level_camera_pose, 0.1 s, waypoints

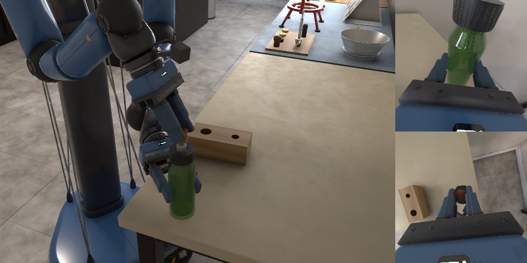R -24 367 579, 45 87 -21, -42 0 -91, 23. L -23 506 577, 45 28 -85, -88 0 -47, 53. Base. Camera 1427, 1 54 84, 100 -2 0
R494592395545587479458500409023 L494626394545528415412500453053 B500500500

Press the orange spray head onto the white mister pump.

R494595395545587479458500409000 L494626394544528415411500454043
